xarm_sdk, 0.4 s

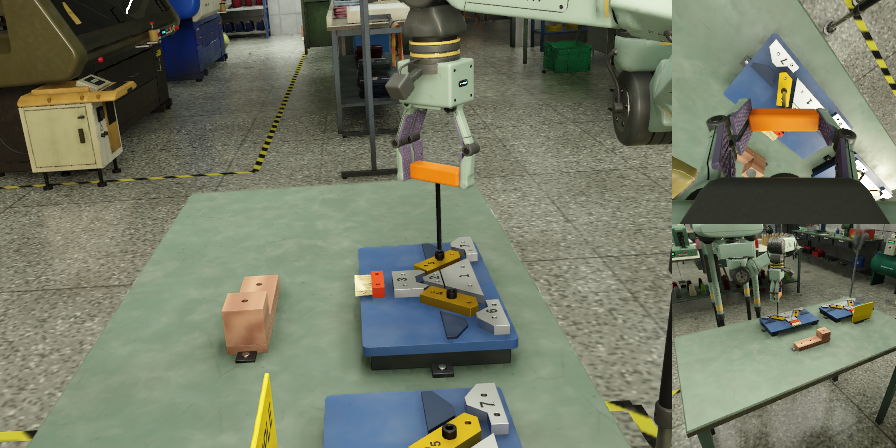R 551 106 173, 0 -1 -100, -74 67 0, 79. Base. Camera 632 1030 446, 6 -94 -34, -100 -4 -7
arm.set_servo_cartesian([551.4, 105.6, 172.6, -179.9, -0.4, -132.3])
arm.set_gripper_position(561)
base.move(0.0, 0.0, 0.0)

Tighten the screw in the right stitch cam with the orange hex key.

arm.set_servo_cartesian([551.3, 105.5, 172.2, -179.9, -0.3, -79.0])
arm.set_gripper_position(481)
base.move(0.1, 0.0, 0.0)
